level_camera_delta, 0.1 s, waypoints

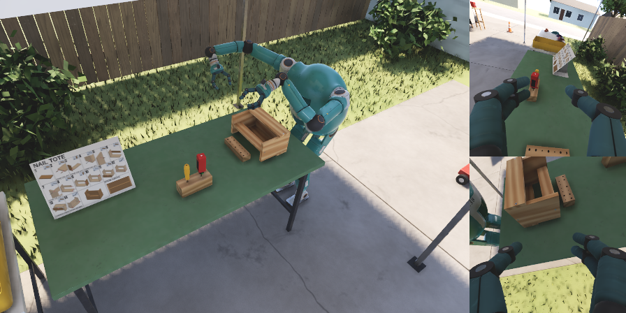R -22 1107 1882, 40 72 -56, -89 16 -43, 79, tips 0 -50 146, 12 47 147, -12 45 146. L 106 920 1411, -80 33 -49, -57 -17 81, 55, tips 0 37 145, 12 -36 146, -12 -36 146. Base. Camera 1359, 3 68 73, 100 -5 0

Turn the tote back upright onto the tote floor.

R499504472503510477481t500509500i500486500m500491500 L547528479522515499484t500495500i500504500m500504500 B500500500
